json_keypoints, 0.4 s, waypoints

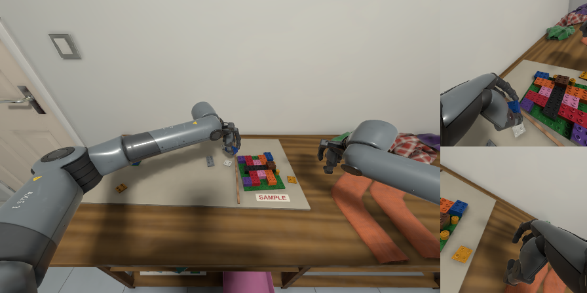R 567 -359 101, 0 1 -100, 96 -29 0, 21, tips 17 20 107, 26 72 109, 6 44 75, -13 40 66. L 653 -30 97, -13 -24 -96, -90 44 1, 15, tips 16 -25 124, 25 -67 125, 6 -45 63, -13 -42 57. Base. Head 3 38. Camera 137 4 505, 79 4 -61, 5 -100 0
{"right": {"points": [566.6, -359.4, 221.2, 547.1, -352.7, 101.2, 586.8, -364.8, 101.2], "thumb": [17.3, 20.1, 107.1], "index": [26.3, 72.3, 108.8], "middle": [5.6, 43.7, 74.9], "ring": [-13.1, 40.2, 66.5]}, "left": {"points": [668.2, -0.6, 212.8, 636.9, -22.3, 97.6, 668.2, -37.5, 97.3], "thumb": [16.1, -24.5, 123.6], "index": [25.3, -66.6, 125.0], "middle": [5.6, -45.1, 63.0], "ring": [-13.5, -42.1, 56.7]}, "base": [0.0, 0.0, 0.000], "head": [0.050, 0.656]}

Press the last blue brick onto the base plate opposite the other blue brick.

{"right": {"points": [566.7, -359.4, 220.8, 547.2, -352.5, 100.8, 586.9, -364.7, 100.9], "thumb": [17.3, 19.6, 107.1], "index": [26.2, 72.6, 108.9], "middle": [5.6, 43.6, 74.8], "ring": [-13.3, 40.3, 66.0]}, "left": {"points": [608.7, -116.2, 212.4, 575.1, -128.7, 97.4, 587.7, -144.2, 97.1], "thumb": [17.8, -36.0, 121.4], "index": [24.3, -55.5, 122.1], "middle": [5.6, -44.6, 63.7], "ring": [-13.4, -42.1, 56.6]}}
